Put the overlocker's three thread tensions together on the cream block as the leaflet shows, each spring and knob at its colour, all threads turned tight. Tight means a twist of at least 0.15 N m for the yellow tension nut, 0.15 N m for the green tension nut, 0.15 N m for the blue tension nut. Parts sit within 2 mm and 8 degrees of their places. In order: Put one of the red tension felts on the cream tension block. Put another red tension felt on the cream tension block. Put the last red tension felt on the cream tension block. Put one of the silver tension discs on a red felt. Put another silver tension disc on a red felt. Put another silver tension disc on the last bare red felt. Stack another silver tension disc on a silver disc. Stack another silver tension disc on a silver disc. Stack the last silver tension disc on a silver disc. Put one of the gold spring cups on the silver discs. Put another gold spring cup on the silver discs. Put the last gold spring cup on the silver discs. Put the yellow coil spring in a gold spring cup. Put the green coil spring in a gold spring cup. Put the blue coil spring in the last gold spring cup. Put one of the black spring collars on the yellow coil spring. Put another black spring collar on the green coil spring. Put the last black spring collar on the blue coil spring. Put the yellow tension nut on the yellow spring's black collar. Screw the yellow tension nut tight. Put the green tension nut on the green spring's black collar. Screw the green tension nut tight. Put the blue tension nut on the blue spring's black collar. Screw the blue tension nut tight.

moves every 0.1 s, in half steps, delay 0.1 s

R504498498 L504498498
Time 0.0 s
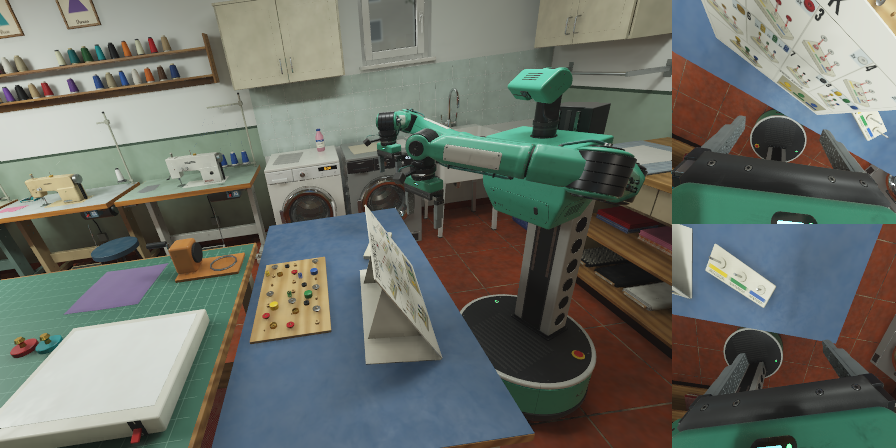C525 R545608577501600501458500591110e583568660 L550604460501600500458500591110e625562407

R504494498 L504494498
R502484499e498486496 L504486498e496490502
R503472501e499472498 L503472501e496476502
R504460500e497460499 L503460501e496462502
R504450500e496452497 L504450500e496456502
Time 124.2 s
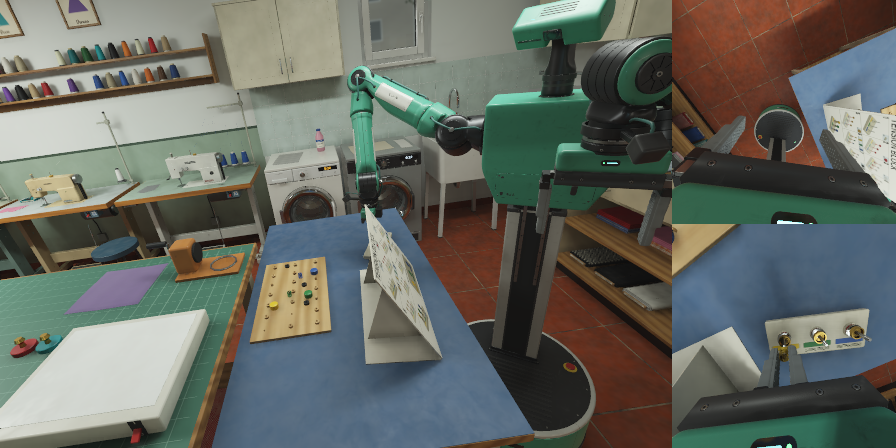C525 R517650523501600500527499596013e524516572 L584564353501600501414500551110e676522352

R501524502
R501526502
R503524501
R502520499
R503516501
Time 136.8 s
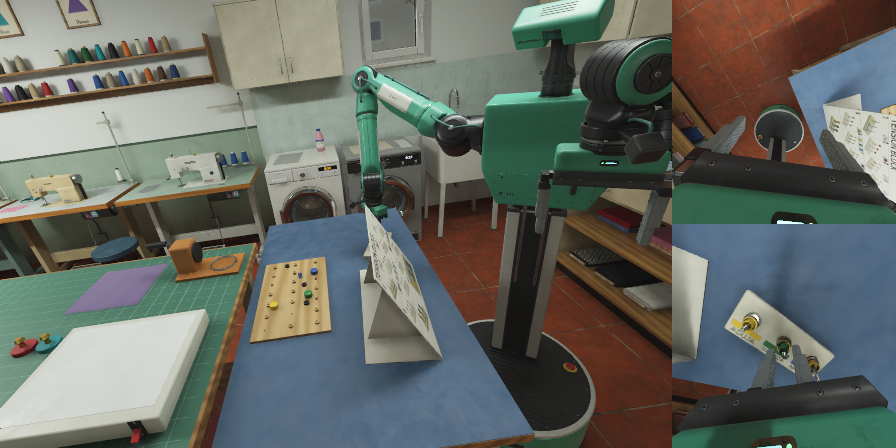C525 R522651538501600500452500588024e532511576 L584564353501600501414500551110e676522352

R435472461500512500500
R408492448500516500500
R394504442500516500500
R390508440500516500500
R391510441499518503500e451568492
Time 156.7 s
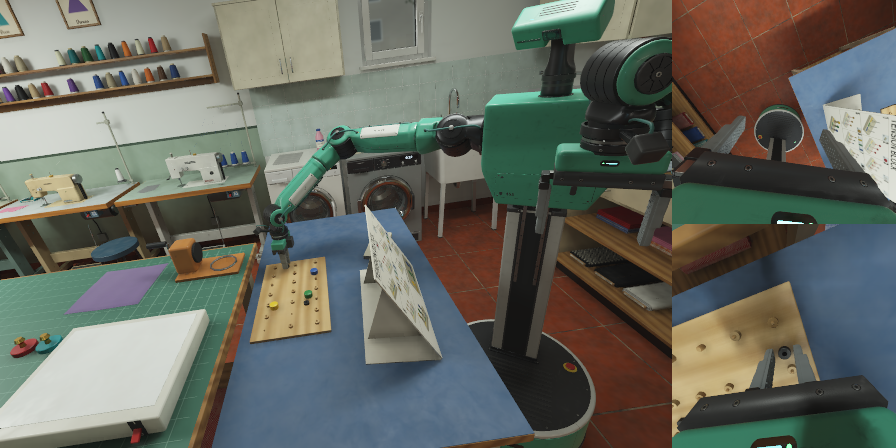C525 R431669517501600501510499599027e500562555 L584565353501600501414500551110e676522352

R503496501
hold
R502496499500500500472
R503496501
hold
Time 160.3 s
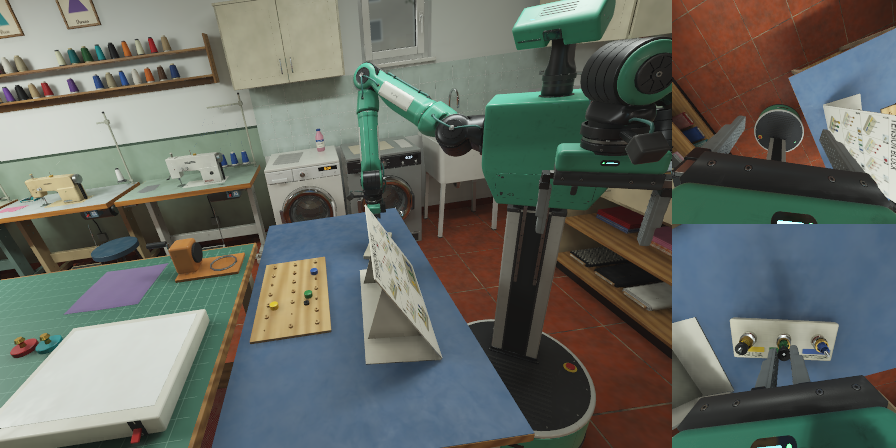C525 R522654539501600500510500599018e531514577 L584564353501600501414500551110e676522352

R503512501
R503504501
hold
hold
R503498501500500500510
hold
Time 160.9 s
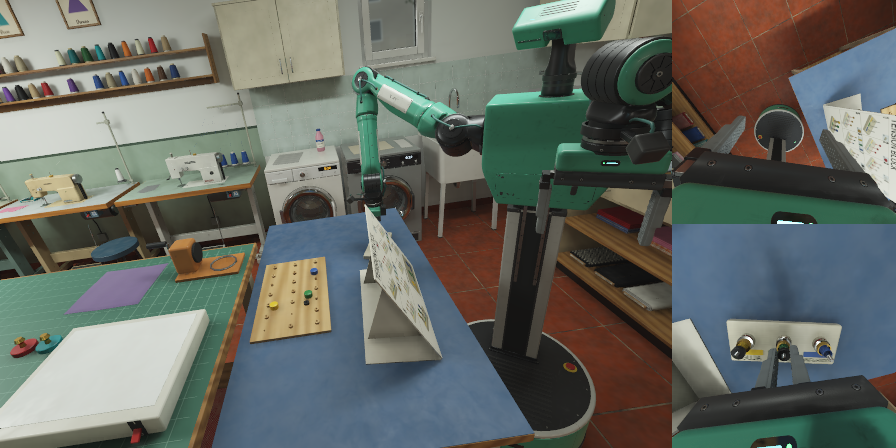C525 R522656539501600501510499599018e530516577 L584564353501600501414500551110e676522352

hold
hold
R503488501
R503472501
R485462497500504500500
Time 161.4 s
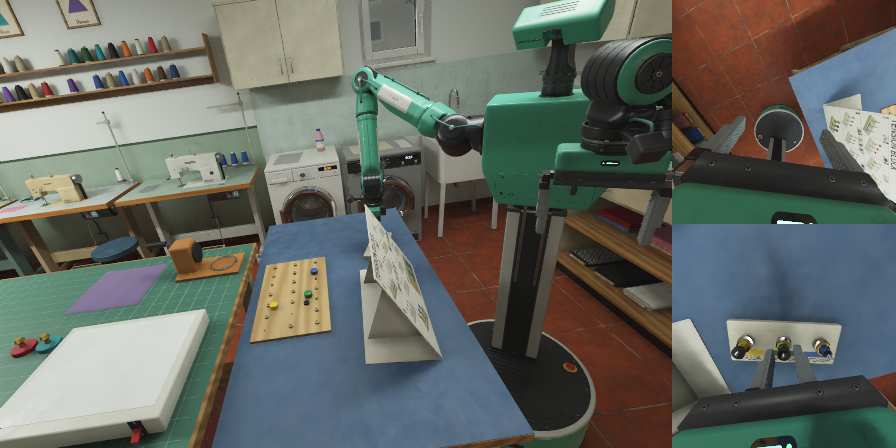C525 R522654539501600501510499599028e531513577 L584564353501600501414500551110e676522352

R453462492500512500500
R417476482500520500500e482490478
R386492471500526500500
R373506455498530501500
R376510442498530501500
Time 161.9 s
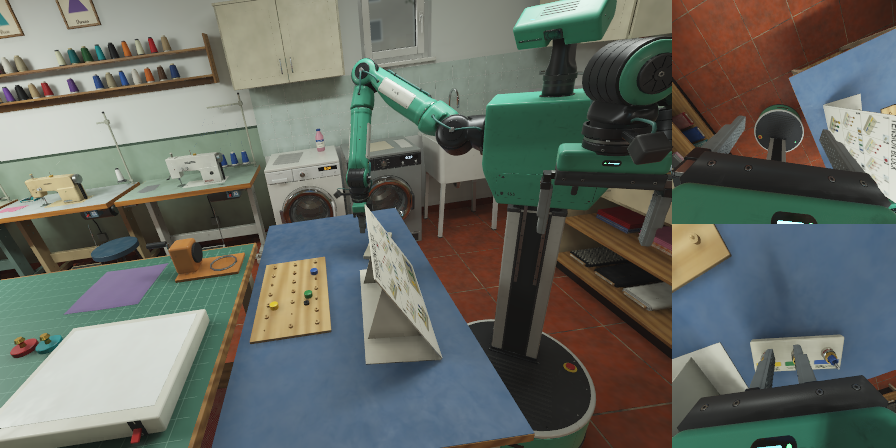C525 R503649534501600501526499597028e526513572 L584565353501600501414500551110e676522352

R384510427499530503500
R395510410501530502500
R408512396501530502500e439594477
R417514387501530502500e442604474
R425514381499530503500
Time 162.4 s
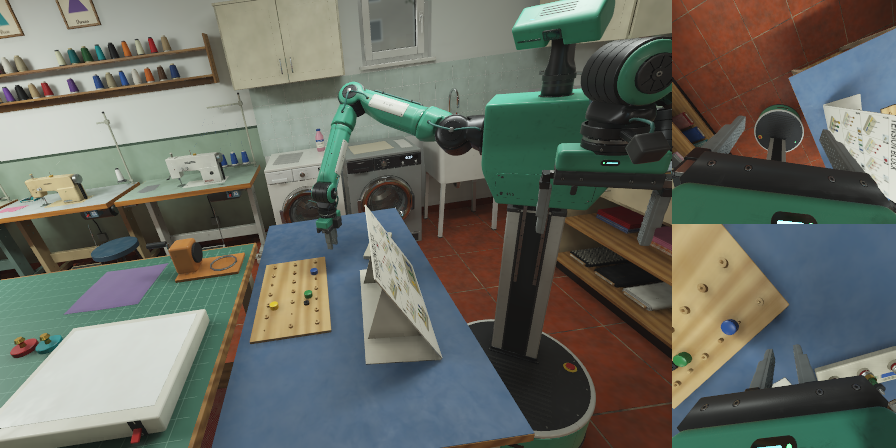C525 R474653511501600501551499586028e510535567 L584565353501600501414500551110e676523352

R434512376499530503500
R446512373499530503500
R455512368501530502500
R463512371501530502500
R473514381499526503500e470604414
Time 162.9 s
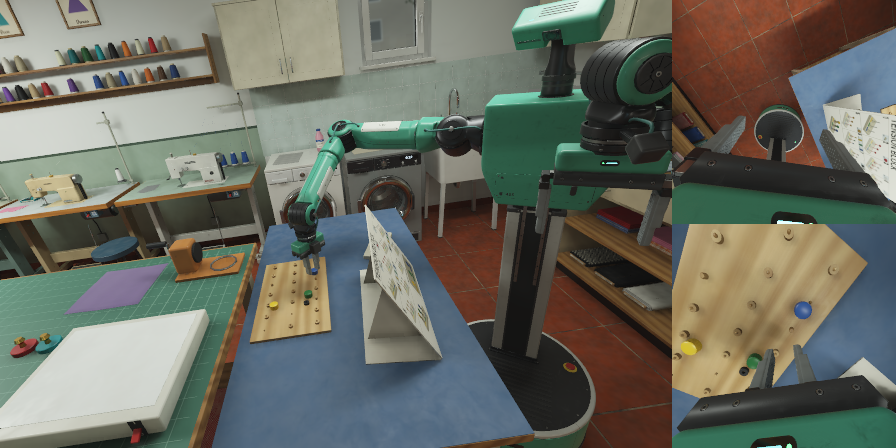C525 R459657478502600501573498569028e498567551 L584564353501600501414500551110e676522352

R482518404499522503500
R489522431499516503500
R495520460501510502500
R501510484
R503500496
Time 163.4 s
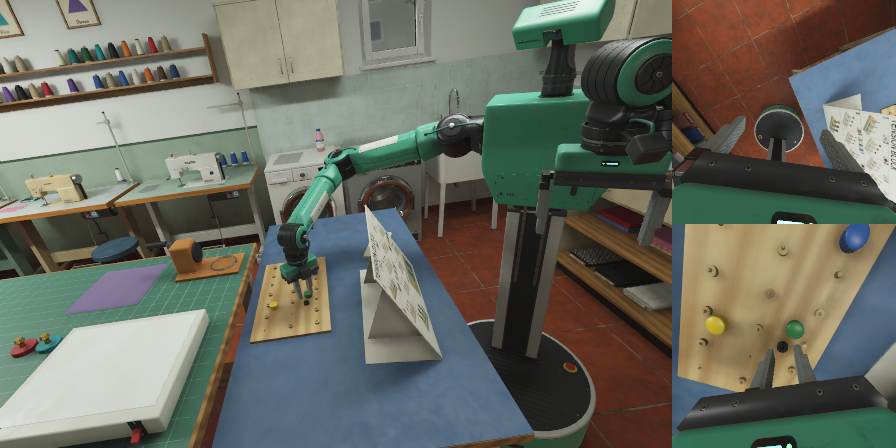C525 R455662458501600501582498557028e495580538 L584565353501600501414500551110e676522352

hold
hold
R502514504
R502528504
R504532503
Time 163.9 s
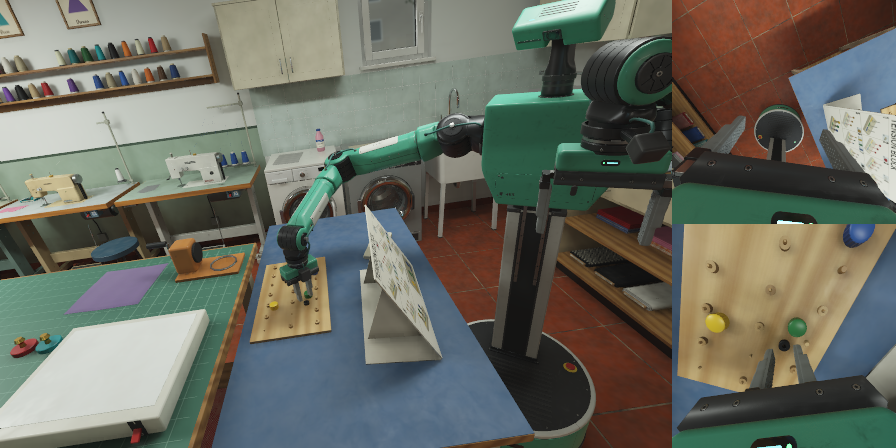C525 R455665458501600501582499557028e495581537 L584564353501600501414500551110e676522352

R504524500
R503512501
hold
hold
R503498501
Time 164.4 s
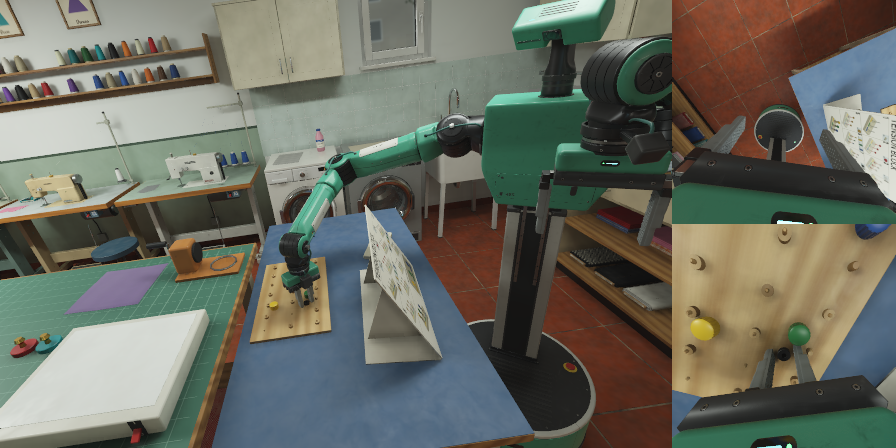C525 R455669458501600501582499557028e496582537 L584564353501600501414500551110e676522352

R503498501498502501472
hold
R503496501500500500500
hold
hold
hold
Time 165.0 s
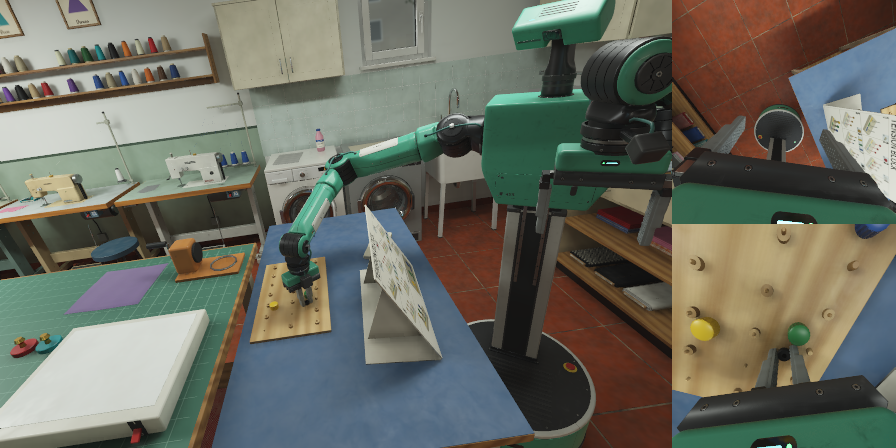C525 R455669458501600500583499556018e496582537 L584564353501600501414500551110e676522352

R503472501
R504448507
R508440532500498500500
R516450566500496500500
R525466602500494500500
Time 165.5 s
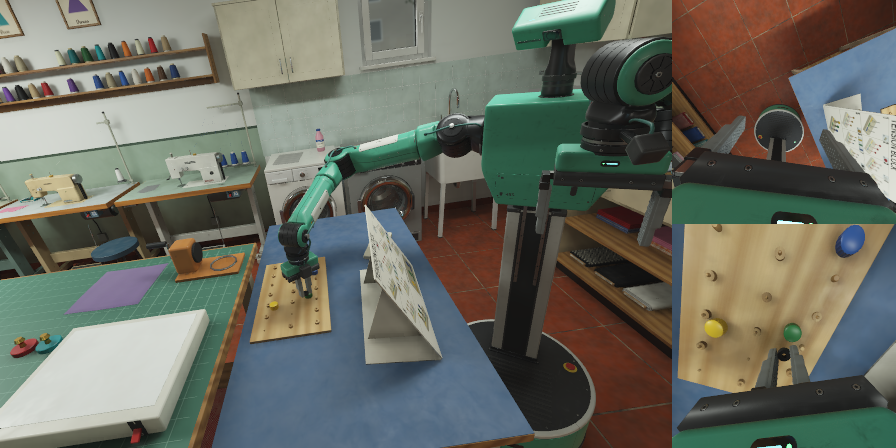C525 R457658468500600500582499558018e496574544 L584565353501600501414500551110e676522352

R534478627500492500500
R542482634500492500500
R547484635499492498500
R554484632499492498500
R561484631502492499500
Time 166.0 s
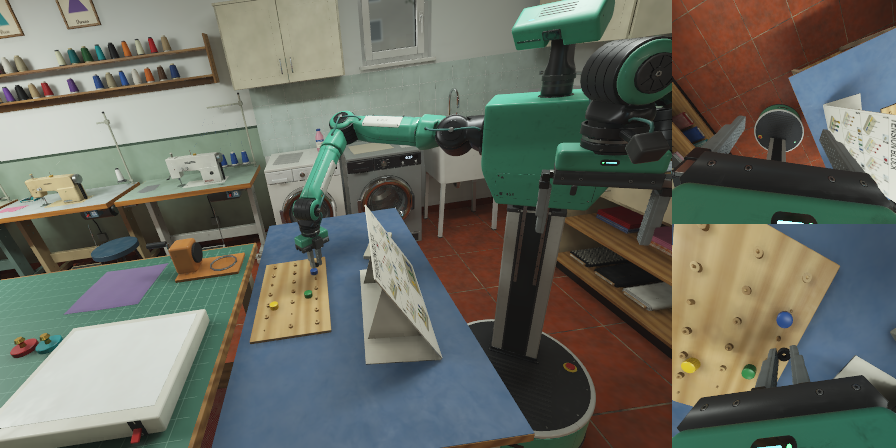C525 R466655499500600500578500563018e506543563 L584564353501600501414500551110e676522352

R569484629502492499500e552400536
R573486624499492498500
R581486618499492498500
R587486613502492499500
R598484603502492499500
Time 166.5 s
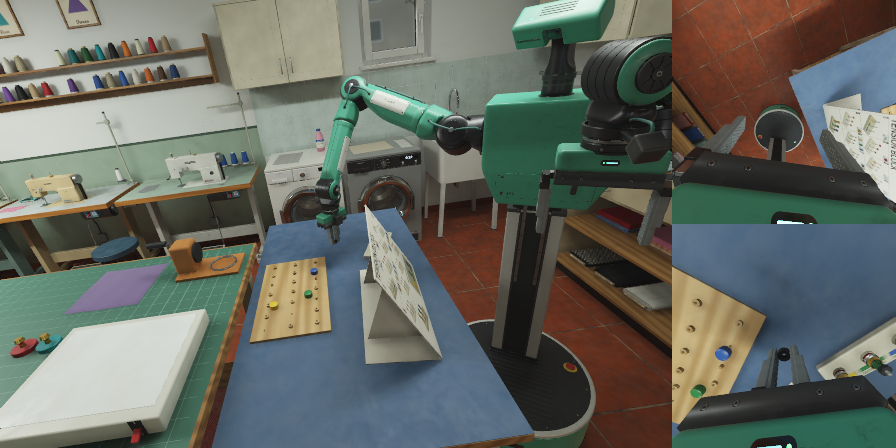C525 R485651531500600500573500569018e521518570 L584564353501600501414500551110e676522352

R607484591500492500500e557438514
R619486578500492500500e551444507
R622488567500492500500e543450500
R622492554502492499500e536462500
R610498540501494497500e540482516
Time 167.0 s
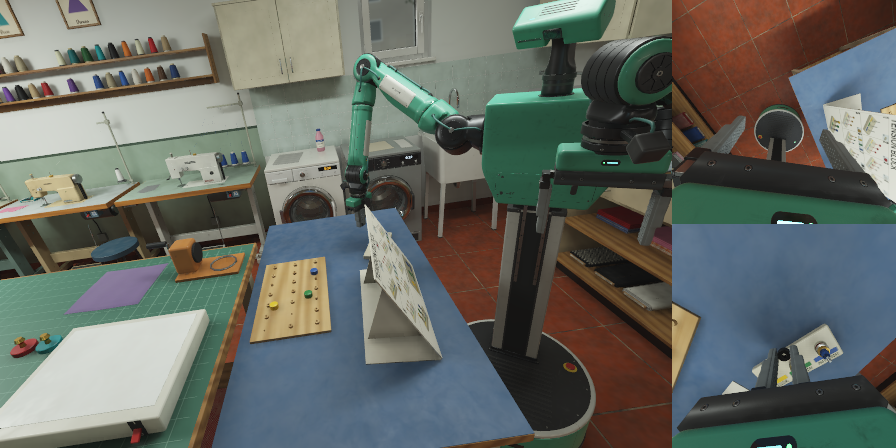C525 R515648551500600500567500574018e534504572 L584564353501600501414500551110e676522352

R585508526499496498500e537506533
R557516515500496500500
R530514507
hold
R503498501
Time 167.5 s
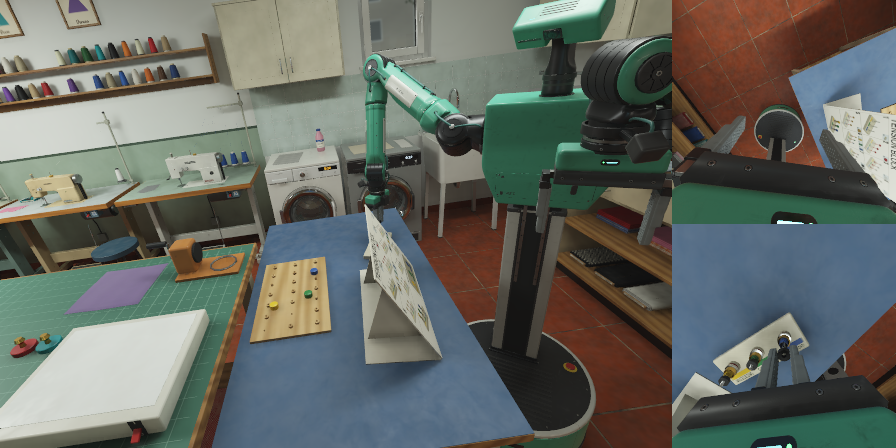C525 R528650554500600500565500576018e541506580 L584564353501600501414500551110e676522352

hold
R503498501
R503502501
R501504502
R501510502
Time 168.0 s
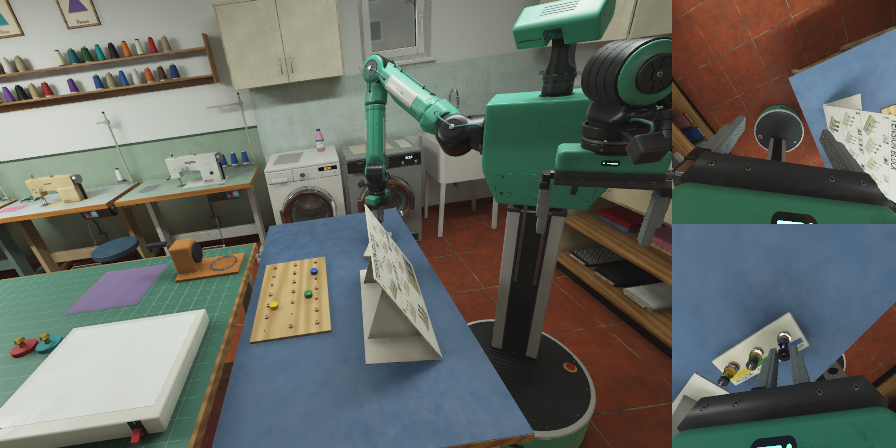C525 R528651554501600501565499576018e541507580 L584564353501600501414500551110e676522352

R503516501
R502520499
R503522501
R503514501
hold
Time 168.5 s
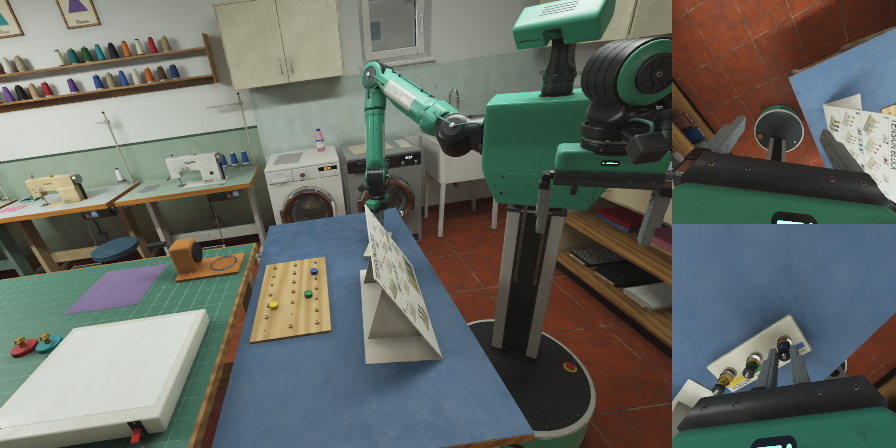C525 R528656555501600501565499576018e540513583 L584564353501600501414500551110e676522352

hold
R502498499500500500518
hold
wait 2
R503496501
R504480500
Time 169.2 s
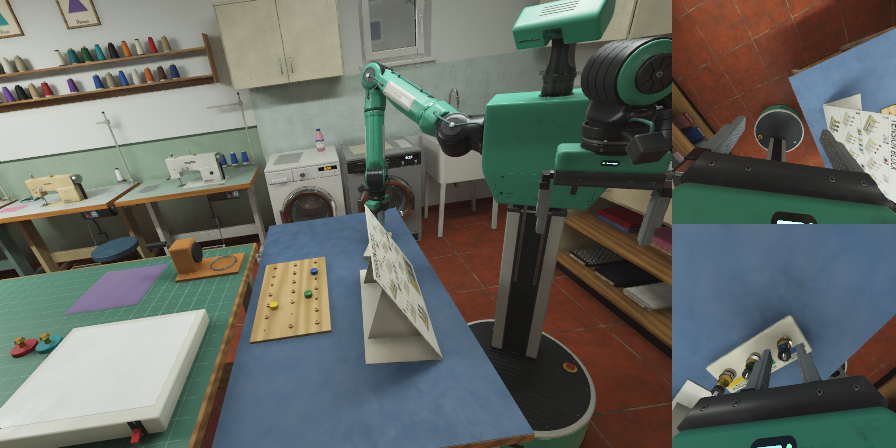C525 R528656554501600501565499576036e540512583 L584564353501600501414500551110e676522352

R499464498
R473458487500494500500
R442464471500488500500
R412480451500484500500e436482432
R392494439500482500500e441512456
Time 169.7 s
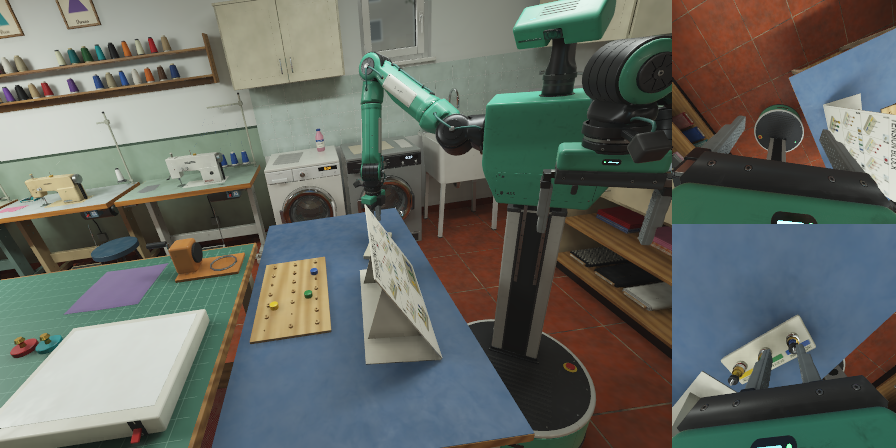C525 R520648550501600501561499579036e532503570 L584564353500600501414500551110e676522352

R385502429498482501500e452536484
R387502425498482501500e459550499
R394500420498480501500e458560501
R395500414501480502500e453570500
R397500409501480502500e449572493
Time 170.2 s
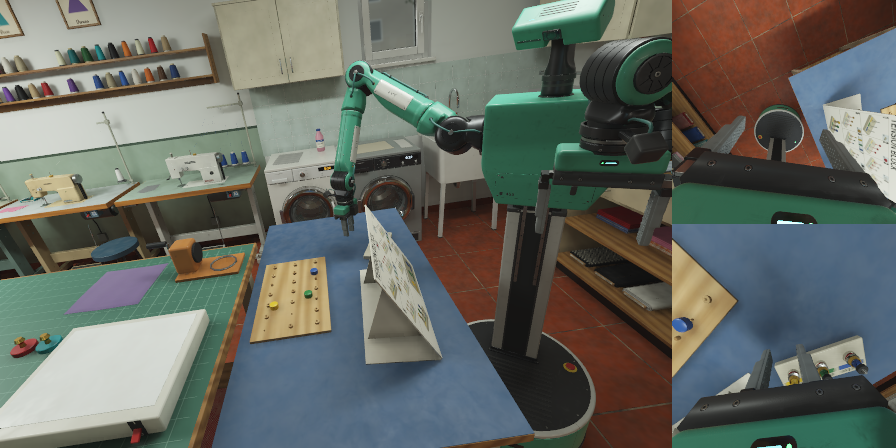C525 R490649530501600500546499589036e520516568 L584564353501600500414500551110e676522352

R400502405499480503500e446582487
R405502403499482503500
R406502400499482503500
R409502401500480500500
R411502397500480500500
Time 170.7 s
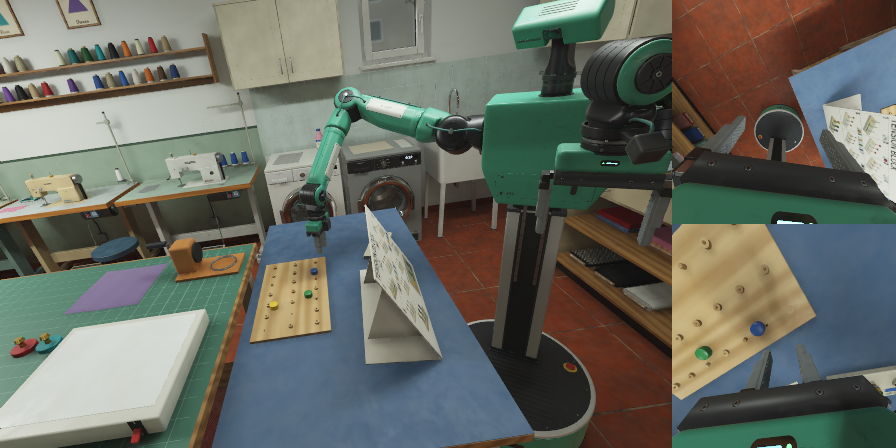C525 R464650504501600501530499595036e506540563 L584564353501600501414500551110e676522352

R412502395499480503500
R417504395499482503500
R417502392499482503500
R422504392501482502500
R429504397502482504500e474604379
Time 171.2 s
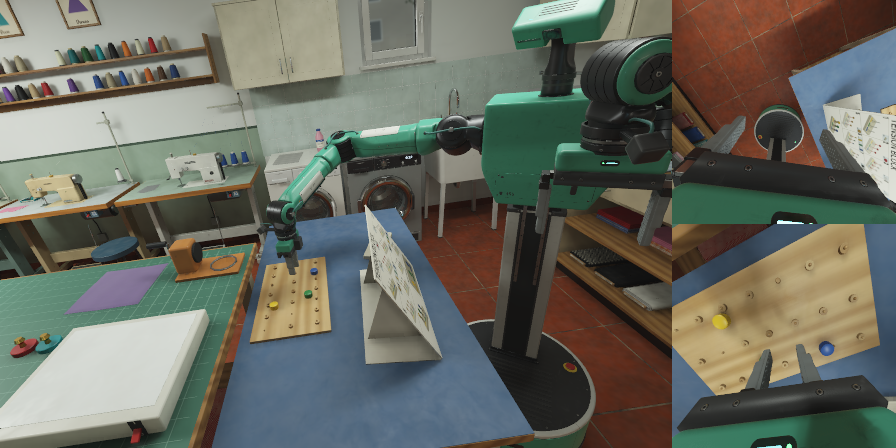C525 R441652476502600500513500599036e497576544 L584564353501600500414500551110e676522352

R439508408502484504500
R455512431500486504500
R473520456499490503500
R486514482
R497504495
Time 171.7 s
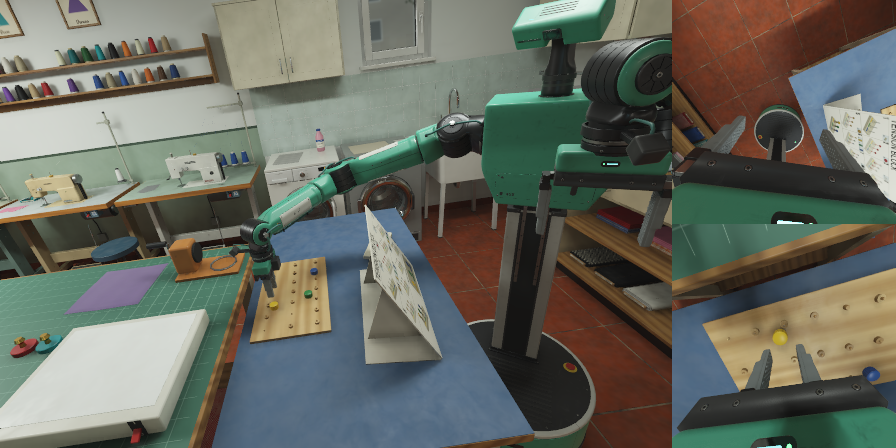C525 R429656457502600500501500600036e494587523 L584565353501600501414500551110e676522352

hold
R503496501
R501502502501500502500
R502526499
R504552498
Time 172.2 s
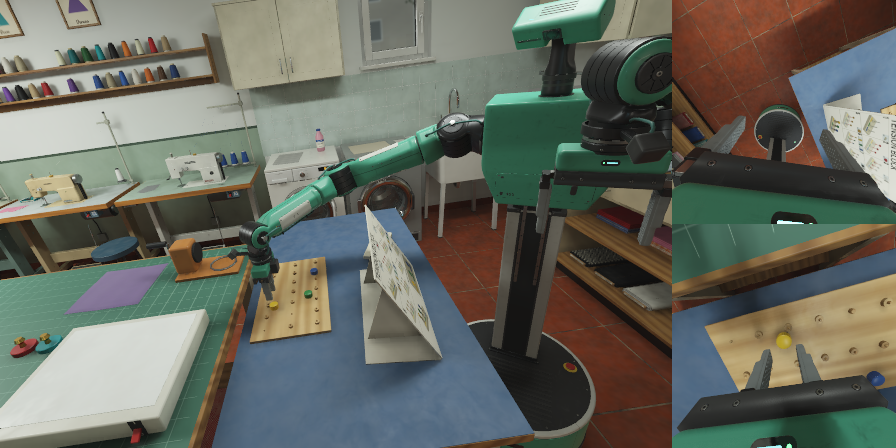C525 R428657457500600501501499600036e494588522 L584564353501600501414500551110e676522352

R503560501
R501548502
R503526501
hold
hold
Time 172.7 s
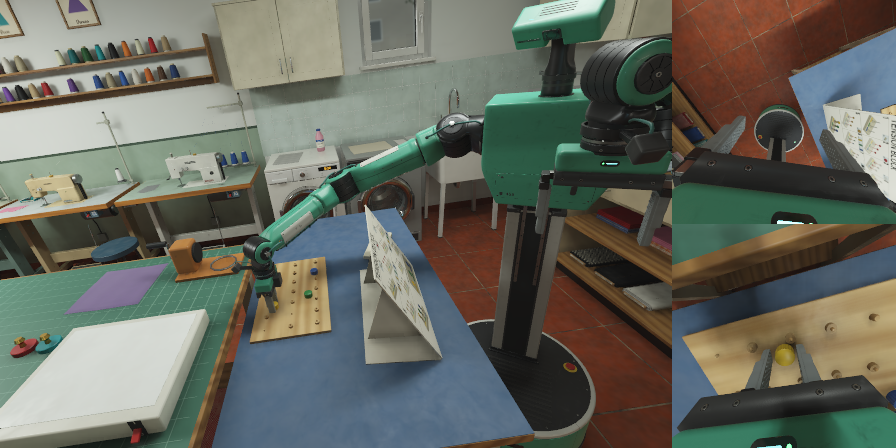C525 R428669457500600501501499600036e495592519 L584565353501600501414500551110e676522352

hold
R503496501500500500464
hold
hold
hold
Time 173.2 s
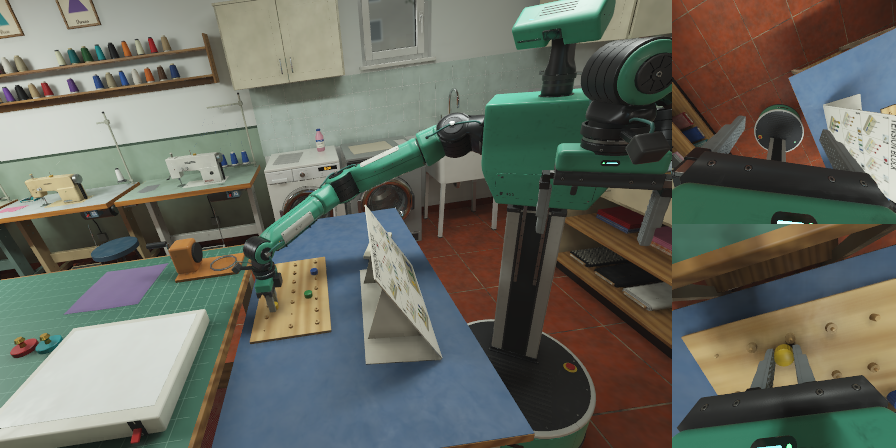C525 R428669457500600501501499600026e495592519 L584564353501600501414500551110e676522352

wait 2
R504472503
R507448505500504500500
R524440526498522501500
R547450552500544500500
R571464581500564500500
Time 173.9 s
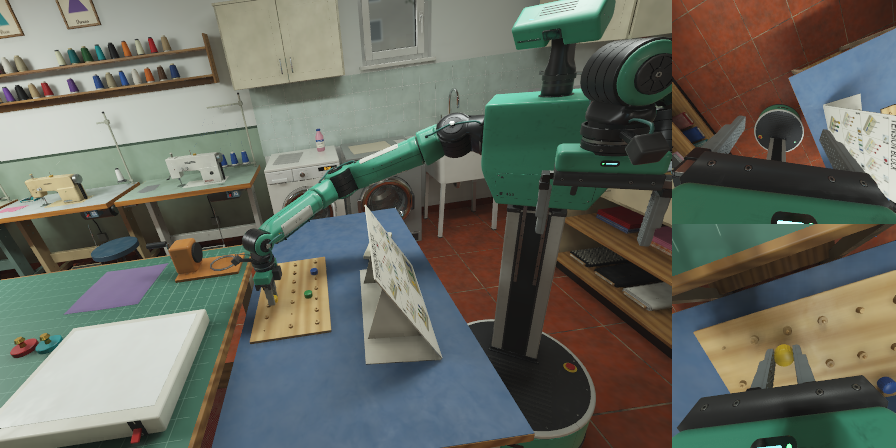C525 R431660460500600501512499599026e495586530 L584565353501600501414500551110e676522352

R590474596499576498500
R600482602497582499500
R604482602499584498500
R608482600499584498500
R608484597499582498500
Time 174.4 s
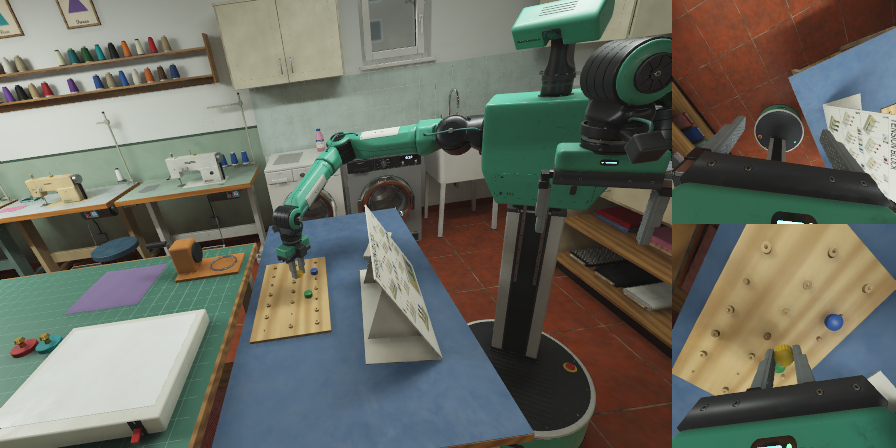C525 R454654485500600501573500569026e501554557 L584564353501600501414500551110e676522352

R610484596499582498500
R612484595499584498500e544380525
R613484593499584498500e548392518
R616484591499584498500
R622484584499584498500
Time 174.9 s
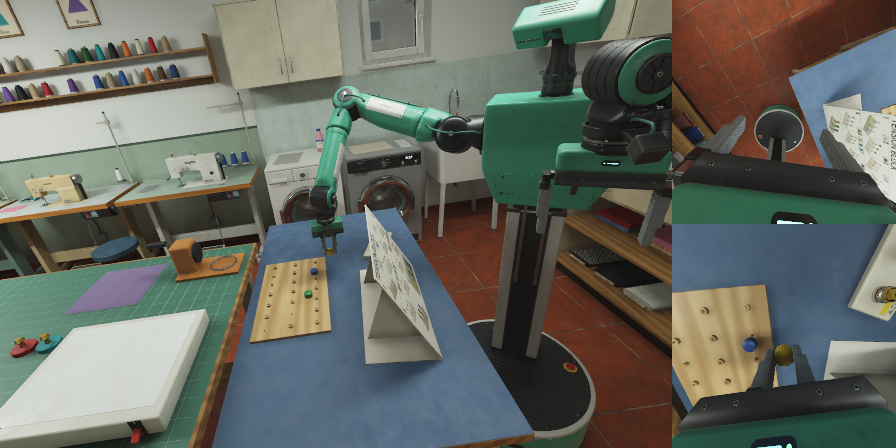C525 R482650509500600501600500501026e513521563 L584565353501600501414500551110e676522352

R623484569500582500500
R622490550500576500500
R613494532499568498500
R590506517499554498500
R560514507500538500500
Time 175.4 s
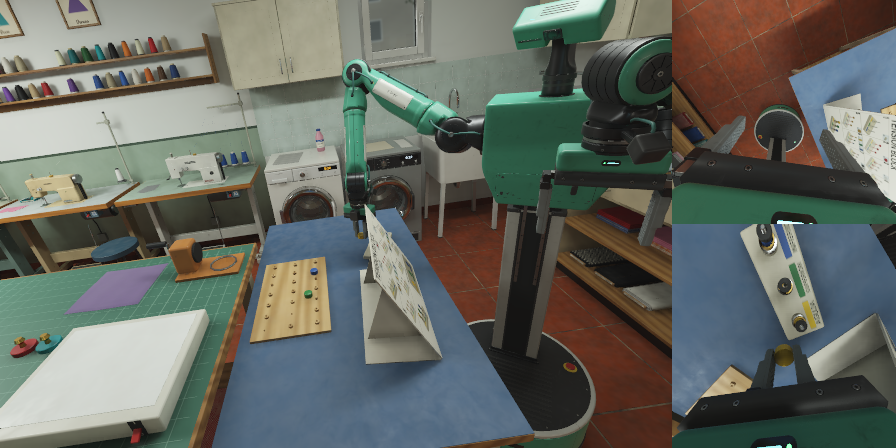C525 R512648523501600500579500438026e522509565 L584565353501600501414500551110e676522352

R530512502500520500500
R512504501500508500500
hold
hold
R504502498
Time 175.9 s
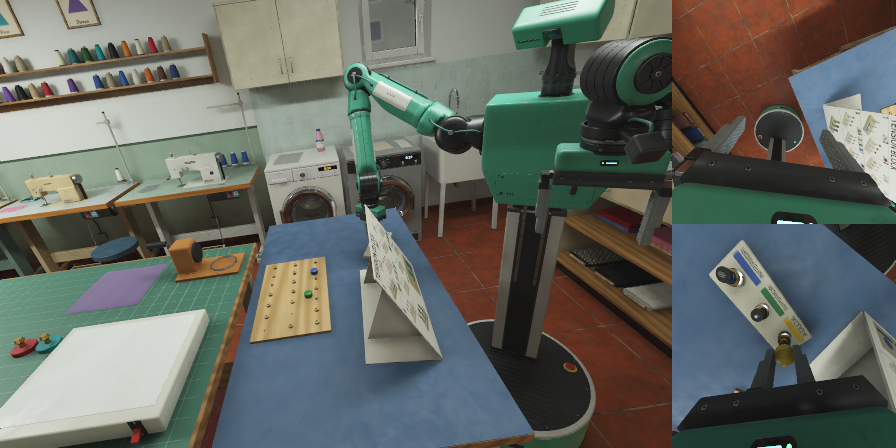C525 R518650524501600500570500428026e522512567 L584565353501600501414500551110e676522352

R504504498
R502506499
R503508501
R503510501
R503510501
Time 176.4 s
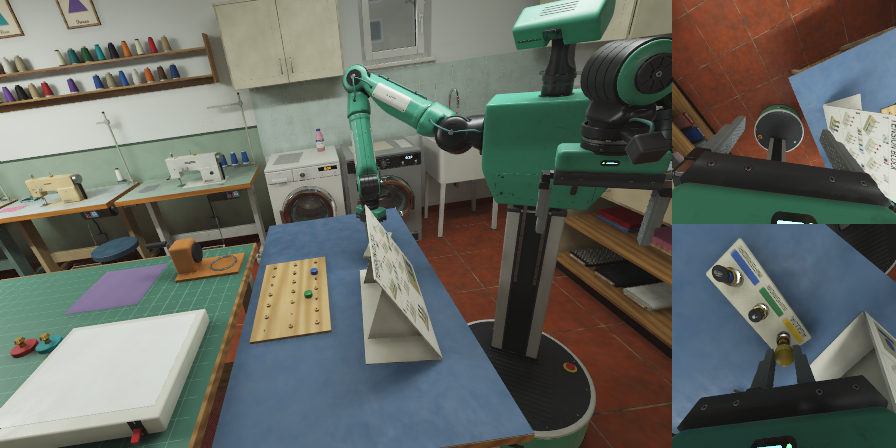C525 R518652524501600500570500429026e521514567 L584564353501600501414500551110e676522352

hold
hold
hold
R504504500500502500500
R504504500500504500500
hold
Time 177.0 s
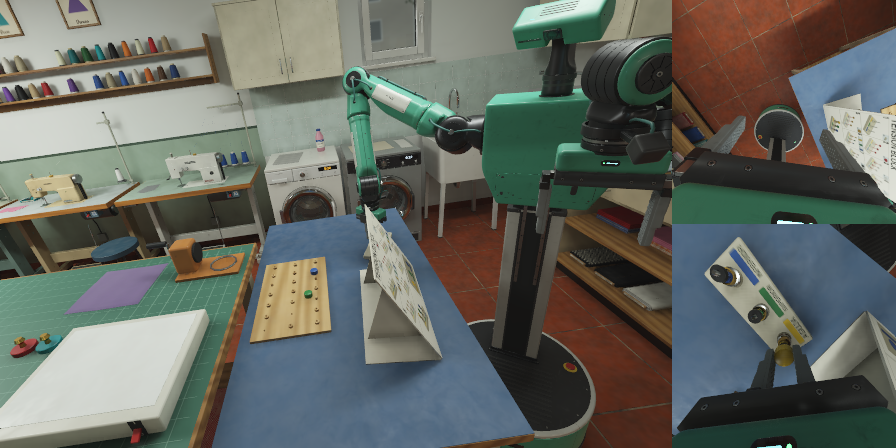C525 R518653524500600500569500428026e520515568 L584565353501600501414500551110e676522352

hold
R504504500500500500510
hold
hold
hold
